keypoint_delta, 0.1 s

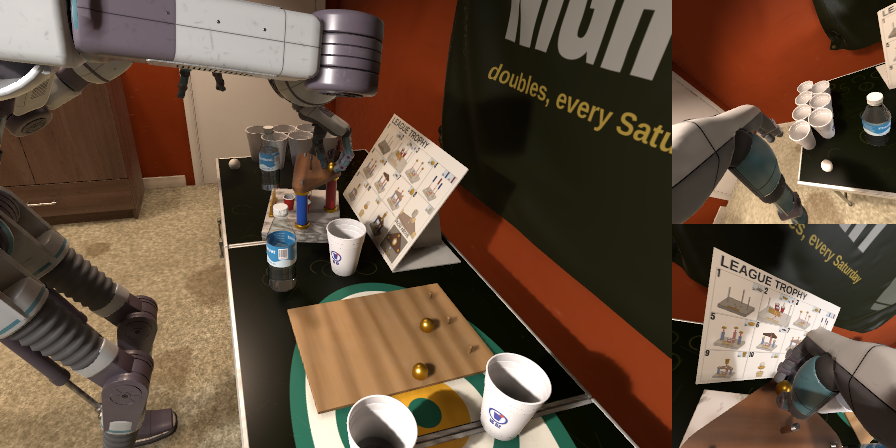R 10 447 1061, 2 100 0, 94 -2 -33, 14, tips 17 40 152, 35 72 154, 8 78 155. L -417 340 1365, 1 100 2, -69 3 -72, 119, tips 21 14 152, 30 -130 154, 6 -130 154. Base. Camera 624, 2 52 86, 100 -5 0

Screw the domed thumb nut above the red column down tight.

R499500499515500497486500501t520531488i497486495m499481492 L500500499 B500500500
